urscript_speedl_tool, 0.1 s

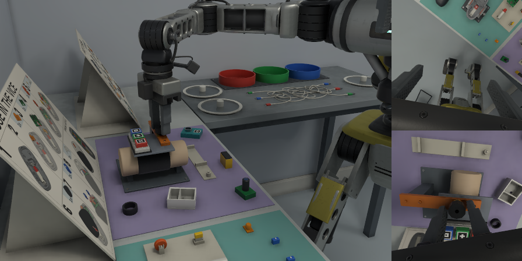R -85 331 770, 0 100 0, 60 0 -80, 34. L 285 63 440, 0 100 0, -67 0 74, 110. Base. Camera 454, 0 41 91, 100 1 0

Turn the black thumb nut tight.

speedl(in_tool([0.000, 0.000, 0.000, 0.00, 0.00, -2.21]), a=5) # right
rq_move(176) # right
speedl(in_tool([0.000, 0.000, 0.000, 0.00, 0.00, 0.00]), a=5) # left
rq_move(0) # left
set_base([0.000, 0.000, 0.00])
